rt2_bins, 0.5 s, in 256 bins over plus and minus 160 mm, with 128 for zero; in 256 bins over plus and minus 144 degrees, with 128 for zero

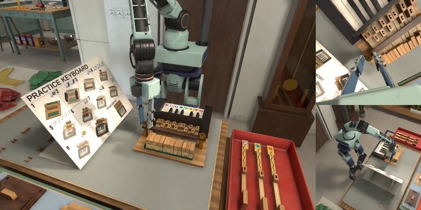R 567 40 103, 3 0 -100, 34 94 1, 34. Base. Camera 1144 308 579, -79 -30 -54, -35 94 0

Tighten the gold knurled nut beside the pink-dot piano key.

0 128 128 128 128 128 128 234 128 128 128
